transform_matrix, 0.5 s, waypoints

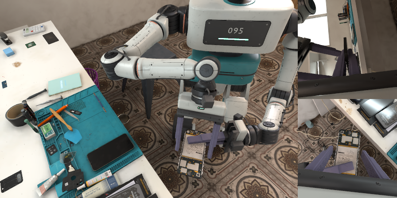R 501 -99 70, 47 -4 -88, -9 -100 0, 89. L 463 -108 51, 29 -96 0, 0 0 -100, 8. Camera 814 -131 640, -65 -20 -73, -21 97 -8
right matrix: 0.879 -0.087 0.469 0.501 -0.076 -0.996 -0.041 -0.099 0.470 0.000 -0.882 0.070; gripper: 0.089
left matrix: -0.957 -0.003 0.290 0.463 -0.290 -0.003 -0.957 -0.108 0.004 -1.000 0.003 0.051; gripper: 0.008

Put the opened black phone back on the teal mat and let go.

right matrix: 0.878 -0.083 0.472 0.502 -0.075 -0.997 -0.035 -0.100 0.473 -0.005 -0.881 0.063; gripper: 0.060
left matrix: -0.957 -0.005 0.289 0.463 -0.289 -0.005 -0.957 -0.108 0.007 -1.000 0.003 0.052; gripper: 0.000
